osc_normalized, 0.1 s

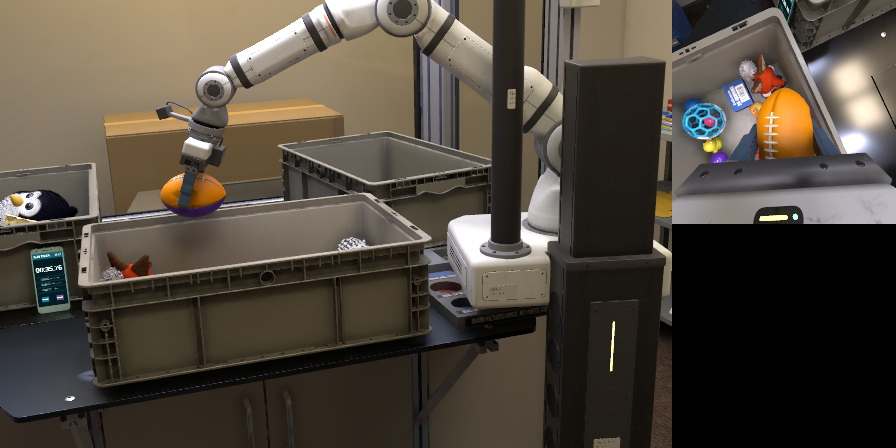R 126 730 252, 7 33 -94, 99 -11 4, 64. Base. Camera -1403 472 626, 96 -2 -28, -3 -100 -5

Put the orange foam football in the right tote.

[0.130, -0.083, 0.010, 0.000, -0.009, -0.050, -0.07, 0.000, 0.000, 0.000]
